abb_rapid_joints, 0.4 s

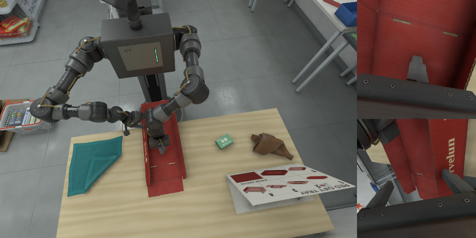R joints 82 37 -93 124 -42 -5 -9, 417 -30 101, 0 70 -71, 0 -71 -70, 110. L joints 97 -1 -120 87 -60 -10 0, 576 24 17, 32 0 -95, 1 -100 0, 0. Torso joints 682. Base. Camera 874 98 995, -45 5 -89, 15 99 -2
T_ROB_R: MoveAbsJ [81.7,36.7,-93.0,124.4,-42.5,-5.2,-8.6], vmax, fine, tool0;
T_ROB_R: g_MoveTo 110.0;
T_ROB_L: MoveAbsJ [97.4,-1.5,-120.3,87.2,-59.8,-9.8,-0.4], vmax, fine, tool0;
T_ROB_L: g_MoveTo 0.0;
Set_torso [682.4];
Set_base [0.0,0.0,0.0];

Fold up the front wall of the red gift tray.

T_ROB_R: MoveAbsJ [80.3,33.8,-93.0,122.8,-41.8,-7.0,-8.7], vmax, fine, tool0;
T_ROB_R: g_MoveTo 109.6;
T_ROB_L: MoveAbsJ [96.4,-1.6,-120.8,86.3,-59.1,-9.6,-1.1], vmax, fine, tool0;
T_ROB_L: g_MoveTo 0.2;
Set_base [-0.1,0.0,0.0];
